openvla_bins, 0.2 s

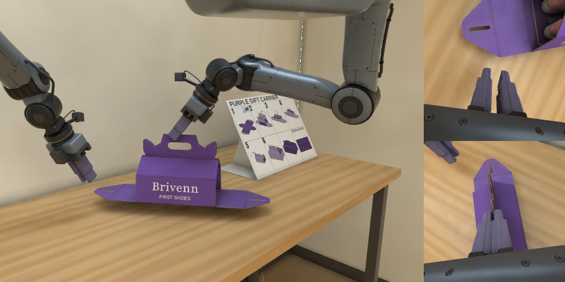R -102 -19 1067, -61 74 27, 14 -24 96, 3. L -329 92 1022, 33 79 52, 87 -3 -50, 14. Base. Camera 450, 0 -97 -24

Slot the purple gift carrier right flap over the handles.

131 127 126 128 102 122 14 123 141 110 140 153 131 37 128 128 128
